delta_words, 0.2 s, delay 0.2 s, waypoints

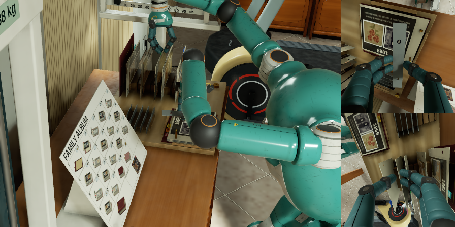R 15 879 1860, 12 99 -10, -93 15 34, 6, tips 0 -12 145, 12 11 146, -12 11 146. L 93 981 1585, -6 97 24, 1 25 -97, 20, tips 0 19 145, 12 -18 146, -12 -18 147. Base. Camera 1104, 3 53 85, 100 -5 0

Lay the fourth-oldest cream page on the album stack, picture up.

R left 7 down 19 away 54 tipaway 5 ccw 10 tipleft 7 open 1t500499500i500501500m500501500 L right 17 down 18 near 23 tipnear 11 cw 9 tipright 2 close 14t500495499i500504499m500504499 B499500500
